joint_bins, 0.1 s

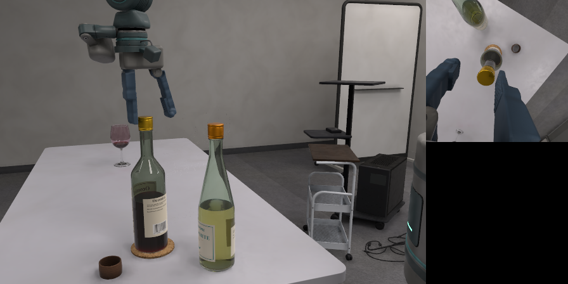R joints -11 48 71 -1 61 47, 698 123 307, 0 -1 -100, 58 81 -1, 66. Torso joints 285. Camera 195 731 417, 46 -87 -21, -89 -46 -1

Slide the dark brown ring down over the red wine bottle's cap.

127 125 123 128 135 129 186 128
